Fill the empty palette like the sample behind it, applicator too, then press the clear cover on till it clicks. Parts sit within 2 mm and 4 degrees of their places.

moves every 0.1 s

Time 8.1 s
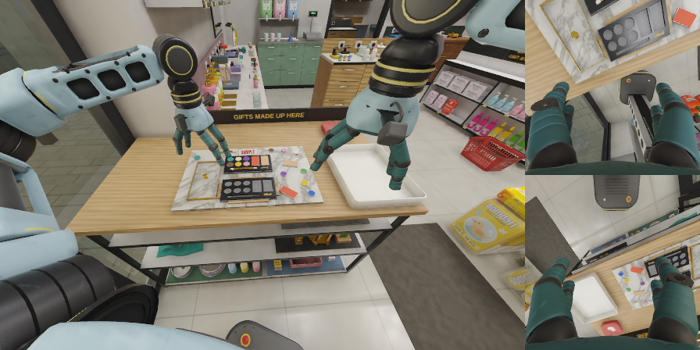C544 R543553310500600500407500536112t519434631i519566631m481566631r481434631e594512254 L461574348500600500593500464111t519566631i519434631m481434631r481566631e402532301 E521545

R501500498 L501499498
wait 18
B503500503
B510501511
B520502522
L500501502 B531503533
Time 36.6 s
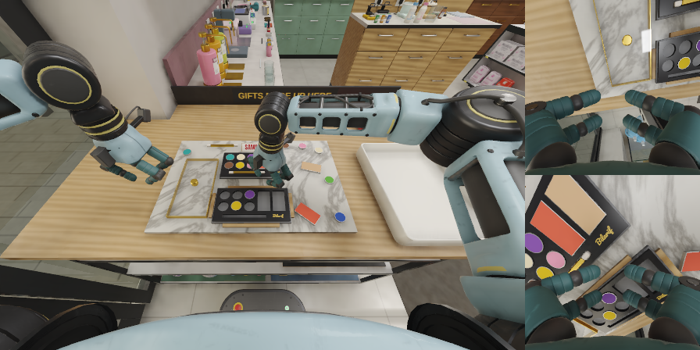C552 R508607333497600502570503429026t519479609i519521609m481521609r481479609e579540302 L437581312500600500598500480026t519521609i519479609m481479609r481521609e381533260 E500552

R557501543
R556502543500500499500e520503493
R553502540e516516496
R540502530e513529497
R524502516e508530499
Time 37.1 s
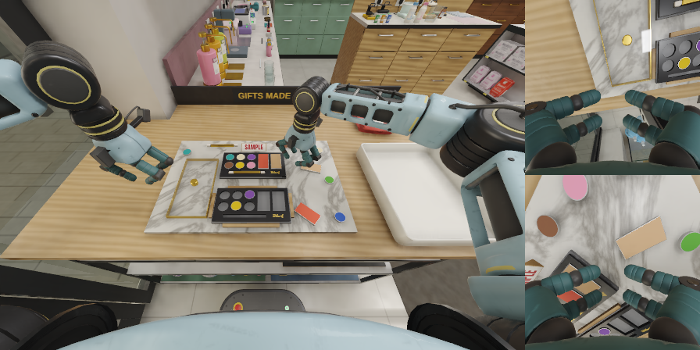C552 R530607350498600500571502429026t519479609i519521609m481521609r481479609e589546299 L437581312500600500598500480026t519521609i519479609m481479609r481521609e381533260 E500552

hold
hold
R500499498500500499500
hold
hold
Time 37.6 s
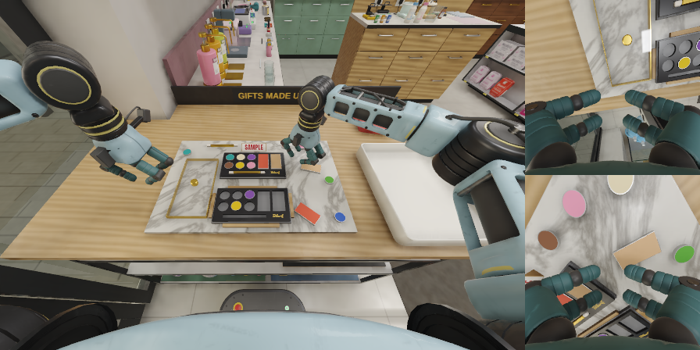C552 R533608352499600500570501429026t519479609i519521609m481521609r481479609e590550299 L437581312500600500598500480026t519521609i519479609m481479609r481521609e381533260 E500552

hold
R502500501500503500500
R505500503500507500500
R511500508500514500500
R517500512500520500500
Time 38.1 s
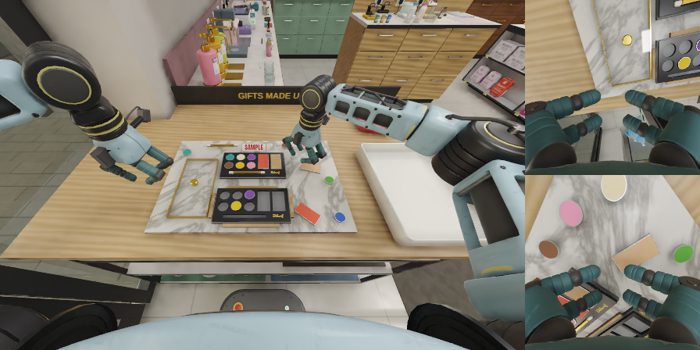C552 R535608353499600500563501422026t519479609i519521609m481521609r481479609e590550299 L437581312500600500598500480026t519521609i519479609m481479609r481521609e381533260 E500552

R523500517500527500500
R527501521500531499500
R531503524500533499500
R533505526500533499500
R533508526501531500500
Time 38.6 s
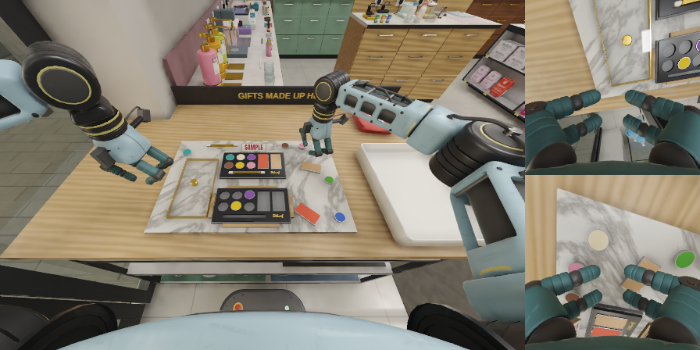C552 R547609363500600499523500403026t519479609i519521609m481521609r481479609e589551299 L437581312500600500598500480026t519521609i519479609m481479609r481521609e381533260 E500552

R531510524501528500500
R524511517501520499500
R515510510500512499500
R507507504
R503504501501502500500
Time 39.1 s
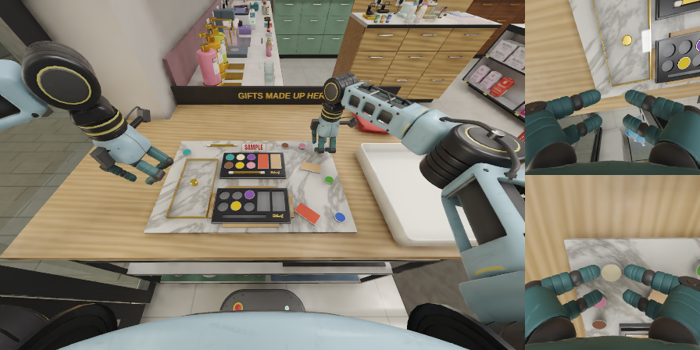C552 R555613369500600499500499400026t519479609i519521609m481521609r481479609e587554300 L437581312500600500598500480026t519521609i519479609m481479609r481521609e381533260 E500552

hold
hold
R500499499
hold
hold
hold
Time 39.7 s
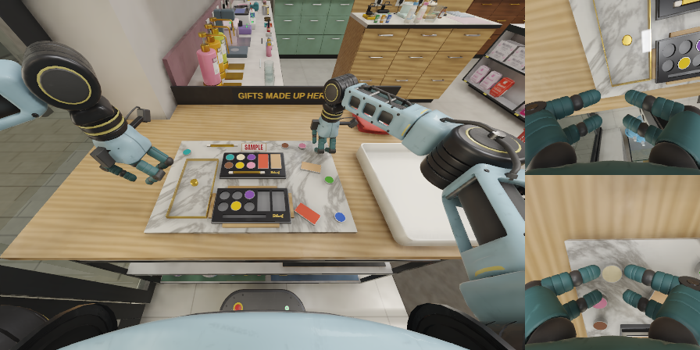C552 R555613369500600500500500400026t519479609i519521609m481521609r481479609e587554300 L437581312500600500598500480026t519521609i519479609m481479609r481521609e381533260 E500552

hold
R500499498
hold
hold
R500499499
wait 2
R500505499t500505500i500495500m500495500r500505500
R501510500499500500500
R501513500i500495500r500505500
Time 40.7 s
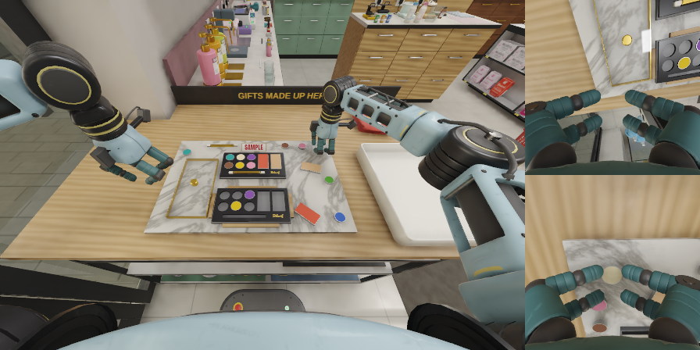C552 R554615370500600500500500400018t519483609i519517609m481517609r481482609e587555300 L437581312500600500598500480026t519521609i519479609m481479609r481521609e381533260 E500552

R501512500t500505500i500495500m500495500r500505500e495502501
R501509499t500505500i500495500m500495500r500505500
R501505498t500505500i500495500m500495500r500505500
Rt500505500i500495500m500495500r500505500
Rt500505500i500495500m500495500r500505500
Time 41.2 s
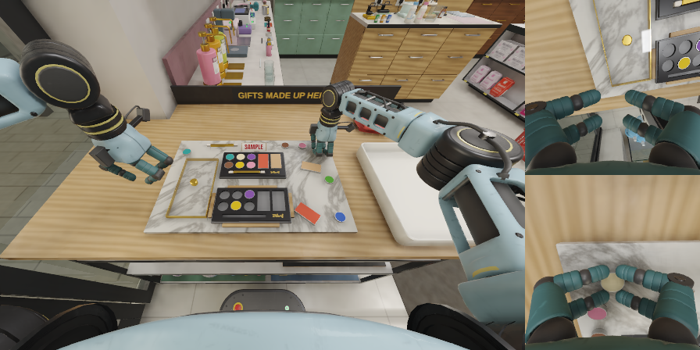C552 R555618370500600499500499400004t519490609i519511609m481511609r481489609e586555300 L437581312500600500598500480026t519521609i519479609m481479609r481521609e381533260 E500552

Rt500505500i500495500m500495500r500505500
Rt500505500i500495500m500495500r500505500
Ri500495500m500495500r500505500
Rt500501499i500498498m500498498r500502498
R500498499t500502499i500497498m500497498r500503498
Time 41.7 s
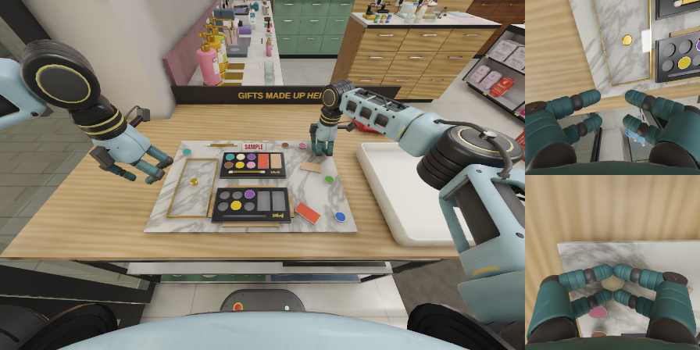C552 R555617370500600500500500400000t519493610i519508610m481509610r481491610e586555300 L437581312500600500598500480026t519521609i519479609m481479609r481521609e381533260 E500552

R500493499t500502498
R496483496500501500500
R489472490501503500500
R476469481501507499500
R462473471502512499500
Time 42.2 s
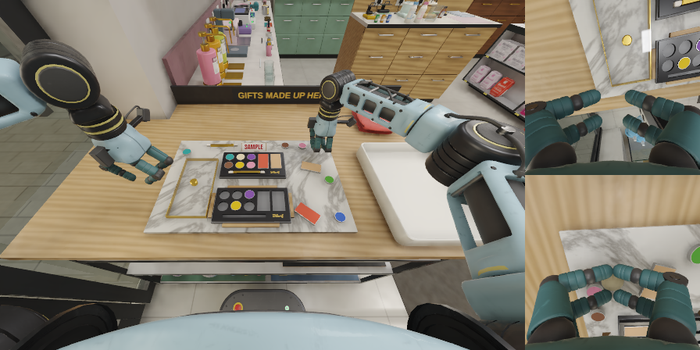C552 R550609366501600501495501400000t519493610i519508610m481509610r481492610e588551299 L437581312500600500598500480026t519521609i519479609m481479609r481521609e381533260 E500552

R450482464502516499500
R444490460502518499500e496493501
R443495459502519500500e487494506
R442499458502519500500
R442501458502518500500
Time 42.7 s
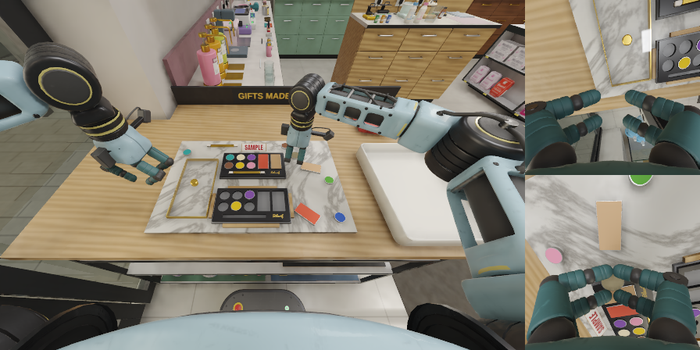C552 R527606350503600504469505405000t519493610i519508610m481509610r481492610e586549300 L437581312500600500598500480026t519521609i519479609m481479609r481521609e381533260 E500552

R442502458501518500500
R442502458501518500500
R442504458502519500500e464500509
R442505458502518499500e459500508
R443506458502518499500e456499506
